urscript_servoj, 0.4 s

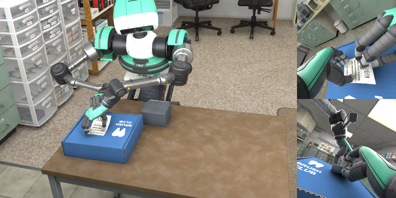R joints 82 45 -84 123 -35 -66 103, 627 -33 116, 84 25 -48, 50 -2 86, 11, tips 15 34 124, 24 59 125, 6 61 125, -10 42 57, -22 41 51. L joints 109 15 -78 57 98 -62 -27, 702 -31 90, 2 -3 -100, -42 91 -3, 40, tips 15 -19 124, 21 -74 125, 4 -74 125, -12 -75 121, -27 -77 109. Torso joints 79. Base. Camera 1818 584 926, -83 -27 -49, -29 96 -5
servoj([1.4273, 0.7839, -1.4575, 2.1383, -0.6040, -1.1559, 1.8014]) # right
rq_move(226) # right
set_thumb([0.015, 0.034, 0.124]) # right
set_index([0.024, 0.059, 0.125]) # right
set_middle([0.006, 0.061, 0.125]) # right
set_ring([-0.010, 0.042, 0.057]) # right
set_little([-0.022, 0.041, 0.051]) # right
servoj([1.9027, 0.2548, -1.3649, 0.9874, 1.7104, -1.0902, -0.4692]) # left
rq_move(149) # left
set_thumb([0.015, -0.019, 0.124]) # left
set_index([0.021, -0.074, 0.125]) # left
set_middle([0.004, -0.074, 0.125]) # left
set_ring([-0.012, -0.075, 0.121]) # left
set_little([-0.027, -0.077, 0.109]) # left
set_torso([0.079])
set_base([0.000, 0.000, 0.0000])

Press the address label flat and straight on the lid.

servoj([1.4274, 0.7832, -1.4565, 2.1442, -0.6016, -1.1607, 1.7965]) # right
rq_move(186) # right
set_thumb([0.015, 0.023, 0.124]) # right
set_index([0.024, 0.064, 0.126]) # right
set_middle([0.006, 0.065, 0.126]) # right
set_ring([-0.010, 0.040, 0.065]) # right
set_little([-0.022, 0.040, 0.058]) # right
servoj([1.8957, 0.2581, -1.3658, 0.9927, 1.7097, -1.0832, -0.4691]) # left
rq_move(145) # left
set_thumb([0.016, -0.019, 0.125]) # left
set_middle([0.004, -0.075, 0.125]) # left
set_ring([-0.013, -0.075, 0.121]) # left
set_little([-0.027, -0.076, 0.109]) # left
set_base([0.000, 0.000, -0.0001])
